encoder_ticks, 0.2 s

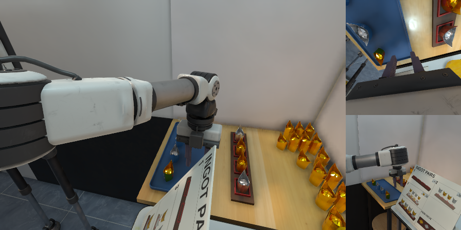R joints 35 100 -102 103 -86 83 -18, 726 96 831, 0 -14 -99, 100 -9 1, 37. Torso joints 598. Base. Camera 754 -297 1233, -20 83 -53, 98 22 -2
2448,3189,883,3220,1071,2996,1842,37,598,0,0,2048

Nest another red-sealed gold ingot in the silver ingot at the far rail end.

2479,3199,885,3319,1075,2991,1923,37,598,0,0,2048
